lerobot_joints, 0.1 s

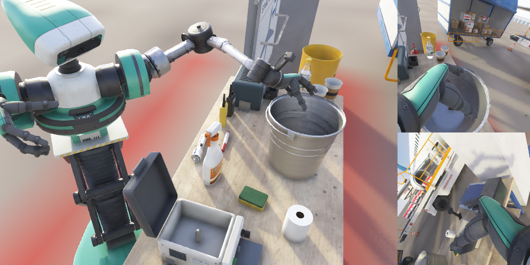R joints 65 50 -17 137 -111 81 -52, 393 -77 498, 29 93 -21, 91 -34 -24, 96, tips 15 -12 123, 21 106 124, 4 106 125, -13 107 122, -28 104 102. L joints 37 111 -34 98 -131 78 -33, 388 725 341, 63 44 -64, 58 -82 1, 96, tips 15 12 123, 24 -106 124, 7 -106 126, -10 -40 66, -22 -39 60. Torso joints 341. Camera 1032 5 925, -70 32 -64, 42 91 0
{"right_j1.pos": 64.9, "right_j2.pos": 49.5, "right_j3.pos": -16.5, "right_j4.pos": 137.0, "right_j5.pos": -110.8, "right_j6.pos": 81.3, "right_j7.pos": -51.9, "right_grip.pos": 100, "right_thumb_x.pos": 14.9, "right_thumb_y.pos": -12.0, "right_thumb_z.pos": 123.1, "right_index_x.pos": 21.1, "right_index_y.pos": 105.6, "right_index_z.pos": 124.2, "right_middle_x.pos": 3.9, "right_middle_y.pos": 106.3, "right_middle_z.pos": 125.3, "right_ring_x.pos": -12.6, "right_ring_y.pos": 106.7, "right_ring_z.pos": 121.6, "right_little_x.pos": -28.1, "right_little_y.pos": 104.3, "right_little_z.pos": 102.2, "left_j1.pos": 36.6, "left_j2.pos": 110.6, "left_j3.pos": -34.2, "left_j4.pos": 98.3, "left_j5.pos": -131.3, "left_j6.pos": 77.7, "left_j7.pos": -33.1, "left_grip.pos": 100, "left_thumb_x.pos": 15.2, "left_thumb_y.pos": 12.4, "left_thumb_z.pos": 122.9, "left_index_x.pos": 24.2, "left_index_y.pos": -105.6, "left_index_z.pos": 124.3, "left_middle_x.pos": 6.5, "left_middle_y.pos": -105.7, "left_middle_z.pos": 125.7, "left_ring_x.pos": -9.8, "left_ring_y.pos": -40.3, "left_ring_z.pos": 65.9, "left_little_x.pos": -21.6, "left_little_y.pos": -38.8, "left_little_z.pos": 59.6, "t1.pos": 341.3}

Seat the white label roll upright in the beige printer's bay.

{"right_j1.pos": 64.9, "right_j2.pos": 49.5, "right_j3.pos": -16.5, "right_j4.pos": 136.9, "right_j5.pos": -110.8, "right_j6.pos": 81.3, "right_j7.pos": -51.9, "right_grip.pos": 100, "right_thumb_x.pos": 14.9, "right_thumb_y.pos": -12.0, "right_thumb_z.pos": 123.1, "right_index_x.pos": 21.1, "right_index_y.pos": 105.6, "right_index_z.pos": 124.3, "right_middle_x.pos": 3.9, "right_middle_y.pos": 106.3, "right_middle_z.pos": 125.3, "right_ring_x.pos": -12.6, "right_ring_y.pos": 106.7, "right_ring_z.pos": 121.6, "right_little_x.pos": -28.1, "right_little_y.pos": 104.3, "right_little_z.pos": 102.2, "left_j1.pos": 34.2, "left_j2.pos": 107.6, "left_j3.pos": -27.7, "left_j4.pos": 98.1, "left_j5.pos": -133.0, "left_j6.pos": 81.2, "left_j7.pos": -35.7, "left_grip.pos": 100, "left_thumb_x.pos": 15.2, "left_thumb_y.pos": 12.5, "left_thumb_z.pos": 123.1, "left_index_x.pos": 24.0, "left_index_y.pos": -105.0, "left_index_z.pos": 125.0, "left_middle_x.pos": 6.5, "left_middle_y.pos": -105.9, "left_middle_z.pos": 125.6, "left_ring_x.pos": -9.8, "left_ring_y.pos": -40.4, "left_ring_z.pos": 66.1, "left_little_x.pos": -21.0, "left_little_y.pos": -39.5, "left_little_z.pos": 58.7, "t1.pos": 341.3}
